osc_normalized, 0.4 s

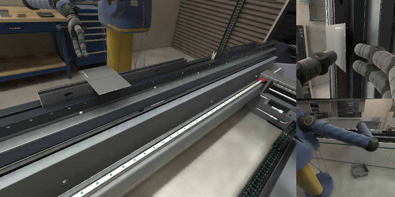R 712 -727 1117, 89 -14 -44, -44 7 -90, 27, tips 0 -25 176, 15 24 178, -15 24 178. Camera 1450 -978 1421, -57 57 -60, 62 77 14

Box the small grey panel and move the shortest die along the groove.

[0.258, 0.031, -0.140, -0.006, -0.102, 0.155, 0.90, 0.000, 0.037, -0.013, 0.000, -0.035, -0.010, 0.000, -0.035, -0.010]
